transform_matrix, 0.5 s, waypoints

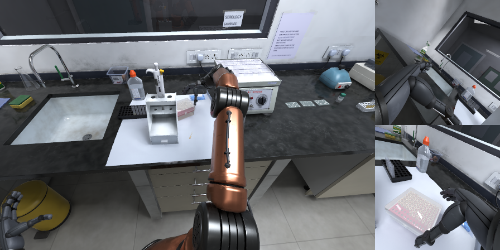R 493 -617 95, 15 43 -89, 94 -34 -1, 81, tips 13 -21 97, 18 100 98, 3 100 99, -11 101 96. L 484 82 124, 26 -96 8, -96 -27 -9, 81, tips 13 31 89, 18 -110 90, 3 -111 91, -11 -111 88. Camera 33 -62 612, 46 -54 -70, -76 -65 0
right matrix: 0.304 0.941 0.146 0.493 0.838 -0.337 0.429 -0.617 0.453 -0.008 -0.891 0.095; gripper: 0.081; thumb: 0.013 -0.021 0.097; index: 0.018 0.100 0.098; middle: 0.003 0.100 0.099; ring: -0.011 0.101 0.096
left matrix: -0.113 -0.958 0.264 0.484 0.055 -0.272 -0.961 0.082 0.992 -0.094 0.083 0.124; gripper: 0.081; thumb: 0.013 0.031 0.089; index: 0.018 -0.110 0.090; middle: 0.003 -0.111 0.091; ring: -0.011 -0.111 0.088

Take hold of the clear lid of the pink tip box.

right matrix: 0.304 0.941 0.147 0.502 0.837 -0.338 0.430 -0.602 0.454 -0.008 -0.891 0.059; thumb: 0.013 -0.016 0.099; index: 0.017 0.095 0.100; middle: 0.003 0.097 0.100; ring: -0.011 0.099 0.097
left index: 0.018 -0.111 0.090
